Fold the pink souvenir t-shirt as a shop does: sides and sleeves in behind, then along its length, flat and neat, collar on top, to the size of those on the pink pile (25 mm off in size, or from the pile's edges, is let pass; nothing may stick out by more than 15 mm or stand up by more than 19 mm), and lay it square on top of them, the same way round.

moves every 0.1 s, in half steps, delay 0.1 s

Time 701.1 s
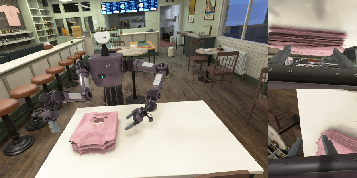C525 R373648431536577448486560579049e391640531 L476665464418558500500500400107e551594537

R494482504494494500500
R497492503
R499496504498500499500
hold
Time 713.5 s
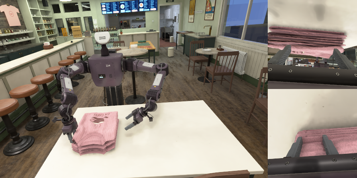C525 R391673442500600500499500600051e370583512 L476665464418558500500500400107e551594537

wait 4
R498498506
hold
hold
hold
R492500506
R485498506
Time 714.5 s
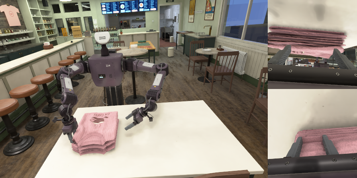C525 R391673442500600500499500600051e370583512 L476665464418558500500500400107e551594537

R479496506
R475494506e499492502
R477486505e497490501
R480476504
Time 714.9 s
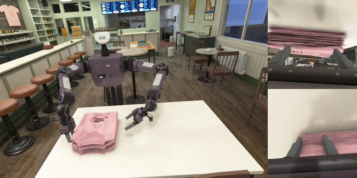C525 R387672442500600500499500600051e367582513 L476665464418558500500500400107e551594537

R484468505
R490464505499500502507
R496462505
R503466505500500500516
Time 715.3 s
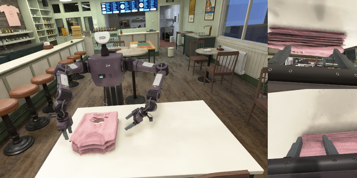C525 R384665442499600500499500600051e365578514 L476665464418558500500500400107e551594537

R509470505
R514474509500500500523
R520476511
R522480509500500500503
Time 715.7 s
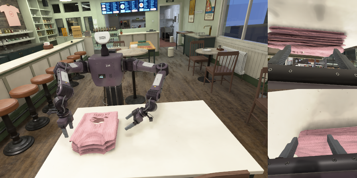C525 R387659443500600500499500600074e366574514 L476665464418558500500500400107e551594537

R518486508
R511490506
hold
R499498504
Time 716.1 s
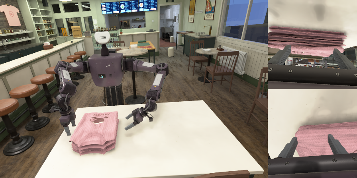C525 R391656443500600500499500600077e368572514 L476665464418558500500500400107e551594537

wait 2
R494500504500500500497
R488504504500500500490
R480508504
R474510502500500500481
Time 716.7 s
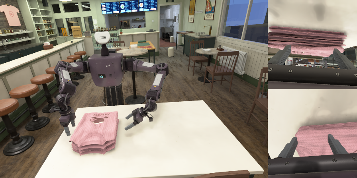C525 R390657443499600500499500600077e367573514 L476665464418558500500500400107e551594537

R470514501
R472520501501500498484
R478522503
R484522503
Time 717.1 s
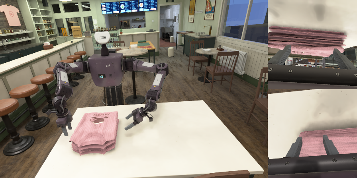C525 R384660443500600500499500600050e365575514 L476665464418558500500500400107e551594537

R489526503
R492532504
R494532504
R496530505
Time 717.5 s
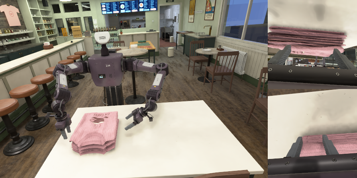C525 R382666442500600501499499600050e364578514 L476665464418558500500500400107e551594537

R503526505
R509520505
R511512504
R509506503
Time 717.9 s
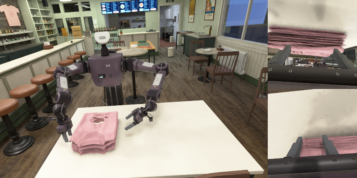C525 R383672442500600501499499600050e364581513 L476665464418558500500500400107e551594537

R511502504
R513500504
R515500505
R517498506
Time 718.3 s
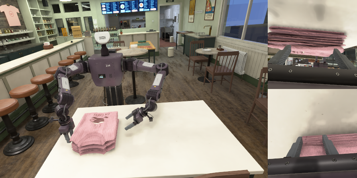C525 R386673442500600501499499600050e366582513 L476665464418558500500500400107e551594537

R517498506
R515498505
R513500504
R513500504
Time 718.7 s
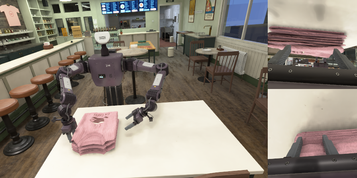C525 R390673442500600500499500600050e368583512 L476665464418558500500500400107e551594537

R511500504
R509498505
R507498504
R507498504
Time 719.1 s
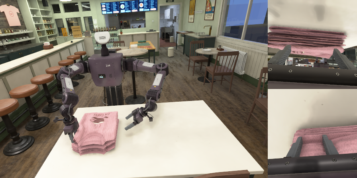C525 R393674442500600501499499600050e371583512 L476665464418558500500500400107e551594537

R504498506
R504498506
hold
R501500504
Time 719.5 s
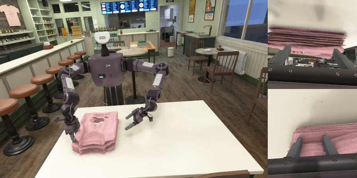C525 R394673442500600500499500600050e372583512 L476665464418558500500500400107e551594537

hold
hold
hold
R492498504
R486498504
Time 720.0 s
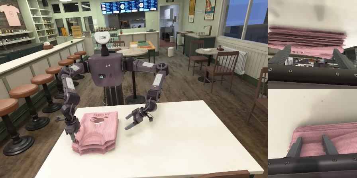C525 R395674442500600501499499600050e372583512 L476665464418558500500500400107e551594537

R477496505
R471494505498500499500
R471490505
R473486506
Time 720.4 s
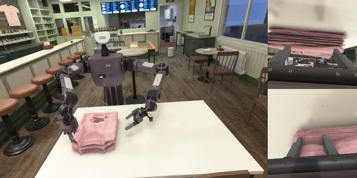C525 R391673442500600500499500600050e368582512 L476665464418558500500500400107e551594537

R480476504e501484503
R484466503
R490462505
R494464506500502500503
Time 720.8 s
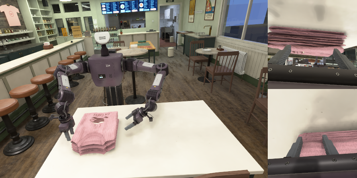C525 R386668442500600500499500600050e365578514 L476665464418558500500500400107e551594537

R501466504
R509468503500500500504
R518472504
R520478504
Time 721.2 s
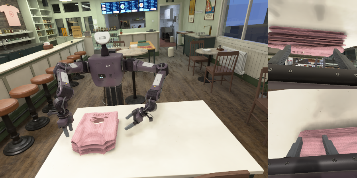C525 R387661442500600500500500600050e366574514 L476665464418558500500500400107e551594537

R515486505
R509490505
R503494505
hold
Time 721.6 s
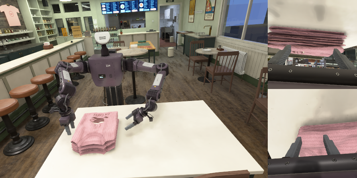C525 R391657442500600500499500600054e368573514 L476665464418558500500500400107e551594537

hold
R501506504
R503514503500500500497
R506522500
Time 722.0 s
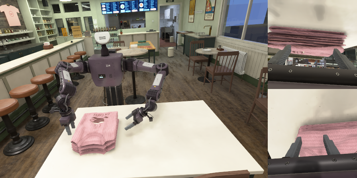C525 R391658442500600500499500600054e369573514 L476665464418558500500500400107e551594537

R508526501
R506522502
R504516501
hold
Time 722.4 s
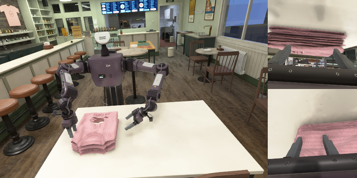C525 R393663442500600500499500600051e371576513 L476665464418558500500500400107e551594537

R500502506
hold
hold
R497500503
R497504503
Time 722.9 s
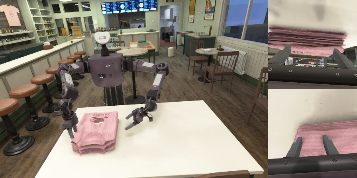C525 R393664442500600500499500600051e371577513 L476665464418558500500500400107e551594537

R499508504
R501510504
R501510504500500500497
R501510504
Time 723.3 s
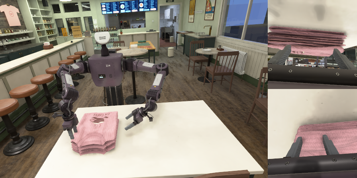C525 R393665441500600500499500600051e372578513 L476665464418558500500500400107e551594537

R501510504
R499510504500500500496
R499510504
R501510504500500500503
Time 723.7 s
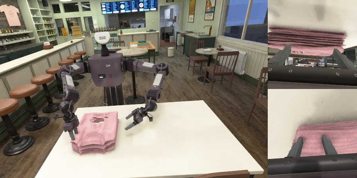C525 R394668441500600500499500600048e372580513 L476665464418558500500500400107e551594537

R500512506
R500512506
R501510504
R501510504
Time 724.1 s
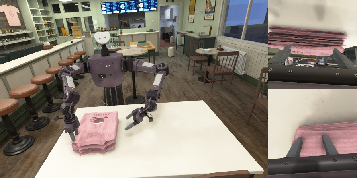C525 R394671441500600500499500600050e373582512 L476665464418558500500500400107e551594537

R498512506
R498514506
R498516506
R499498504
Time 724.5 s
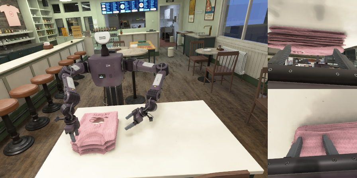C525 R394672441500600500499500600050e373583512 L476665464418558500500500400107e551594537

hold
hold
hold
hold
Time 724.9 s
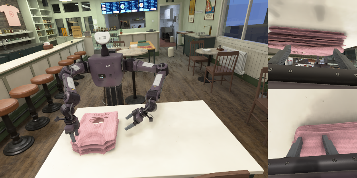C525 R395672441500600500499500600050e374583512 L476665464418558500500501400107e551595537

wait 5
R498502506
R498506506
R498506506
R498506506
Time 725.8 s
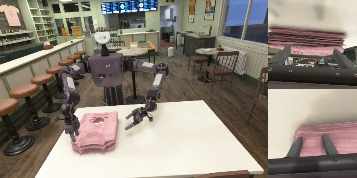C525 R395672441500600500499500600050e373583512 L476665464418558500500500400107e551594537

R498508506
hold
R498508506
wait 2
R498500506
R498490506
R498474506
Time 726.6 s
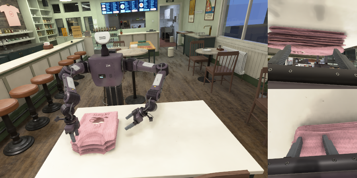C525 R395672441500600500499500600050e374583512 L476665464418558500500500400107e551594537

R498462506500500500497
R498460512
R497468522
R494474532
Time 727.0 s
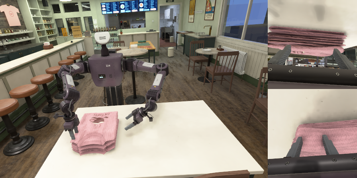C525 R395665442500600500499500600051e372579513 L476665464418558500500500400107e551594537

R492478544
R493482554
R493486559500500500500
R494492549
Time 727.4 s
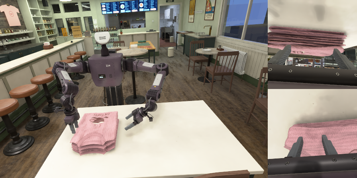C525 R394660450500600500499500600047e361573516 L476665464418558500500500400107e551594537

R498496533
R498500518
hold
hold
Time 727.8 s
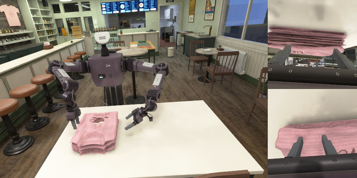C525 R393660458499600500499500600047e354571518 L476665464418558500500500400107e551594537

hold
hold
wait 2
R497500501
hold
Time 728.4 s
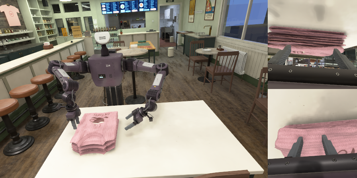C525 R393660458500600500499500600047e354571518 L476665464418558500500500400107e551594537

hold
hold
R497500508
R498502514
R499504523
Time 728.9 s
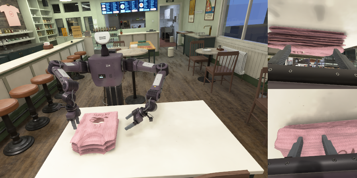C525 R393660458499600500499500600047e353571518 L476665464418558500500500400107e551594537

R499508529
R498510531
R498510533e485500506
R498508533e485498508
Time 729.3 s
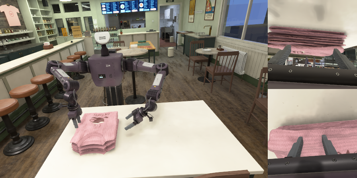C525 R393662464500600500499500600047e349571520 L476665464418558500500500400107e551594537

R498508531e485502506
R499506523e491504503
R499504516
R499502510501500498500
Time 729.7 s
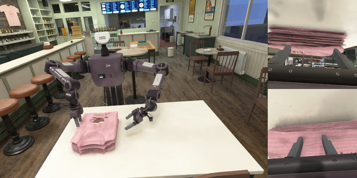C525 R393664469500600500499500600047e345571521 L476665464418558500500500400107e551594537

hold
hold
R499500502
R499506502
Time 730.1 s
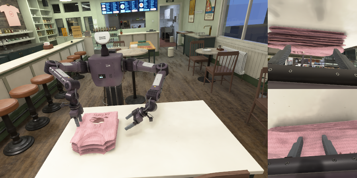C525 R393664470500600500499500600047e344571522 L476665464418558500500500400107e551594537

R499510502
R499510502
R499510502500500500497
R499510504
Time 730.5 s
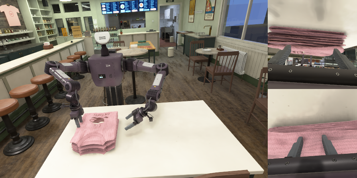C525 R394666470500600500499500600047e345572521 L476665464418558500500500400107e551594537

R499510504
R499510502498500499496
R499510502
R499510504500500500503
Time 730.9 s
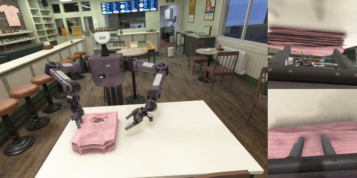C525 R394668470500600500499500600043e345574521 L476665464418558500500500400107e551594537

R499512504
R499512502
R499512502
R499512504
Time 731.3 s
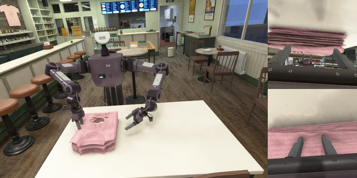C525 R394671470500600500499500600046e345575520 L476665464418558500500500400107e551594537

R499514504
R497498501
R497498503
hold
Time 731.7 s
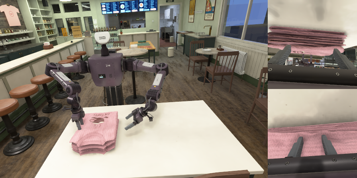C525 R394671470500600500499500600046e345575520 L476665464418558500500500400107e551594537

hold
hold
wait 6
R497504503
R497506503
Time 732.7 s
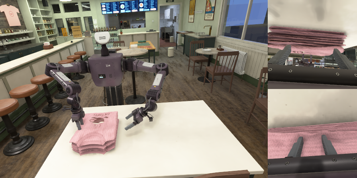C525 R394671470500600500499500600046e345575520 L476665464418558500500500400107e551594537

hold
R496506505
hold
R497508503
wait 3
R496500505
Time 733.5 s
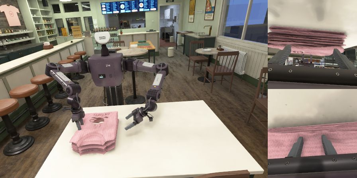C525 R394672470501600500499500600046e345576520 L476665464418558500500500400107e551594537

R496490505
R497476503
R499464504
R499464508
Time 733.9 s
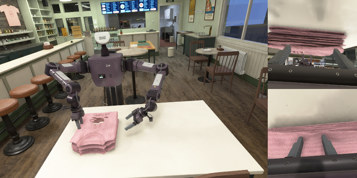C525 R394668470500600500499500600046e345575521 L476665464418558500500501400107e551595537

R499468515
R496472524e497476509
R494478536e493468515
R495482547e486476516
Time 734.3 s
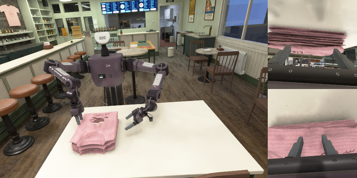C525 R394662473500600500499500600046e343570523 L476665464418558500500500400107e551594537

R496486551
R494492542
R496496530502500501500
R497498516
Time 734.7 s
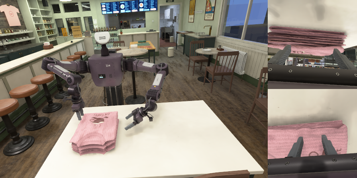C525 R393659483500600500499500600046e338566527 L476665464418558500500500400107e551594537

hold
R499500502
hold
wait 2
R499502510
